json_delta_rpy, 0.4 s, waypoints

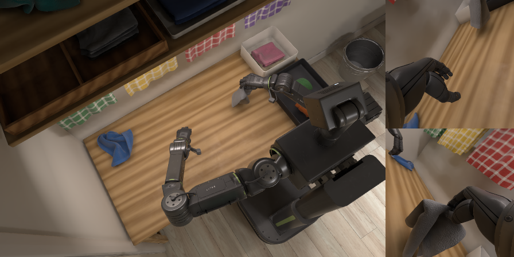R 493 -21 975, 38 31 -87, 67 56 50, 0, tips 11 37 102, 16 50 106, 2 49 105, -11 43 102, -23 43 92. L 431 332 931, 6 -4 -100, -82 57 -7, 42, tips 12 -12 104, 18 -67 105, 3 -67 105, -10 -67 102, -23 -69 92. Base. Camera -59 452 2288, 36 -11 -93, -52 -85 -10

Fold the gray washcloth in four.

{"right": {"position": {"x": -3.5, "y": 1.5, "z": -3.0}, "rotation": {"roll": 0.3, "pitch": -0.1, "yaw": 9.8}, "thumb": {"thumb_x": 5.7, "thumb_y": 25.1, "thumb_z": -14.7}, "index": {"index_x": 0.7, "index_y": -20.4, "index_z": -9.0}, "middle": {"middle_x": 1.2, "middle_y": -9.8, "middle_z": -4.9}, "ring": {"ring_x": 0.1, "ring_y": 0.0, "ring_z": -0.2}, "little": {"little_x": 0.1, "little_y": 0.0, "little_z": 0.0}}, "left": {"position": {"x": 0.1, "y": -0.1, "z": 0.1}, "thumb": {"thumb_x": 0.1, "thumb_y": 0.3, "thumb_z": 0.0}, "index": {"index_x": 0.0, "index_y": -0.1, "index_z": 0.2}, "middle": {"middle_x": 0.0, "middle_y": -0.1, "middle_z": 0.0}, "ring": {"ring_x": 0.0, "ring_y": -0.5, "ring_z": 0.0}, "little": {"little_x": -0.2, "little_y": 0.0, "little_z": -0.2}}}
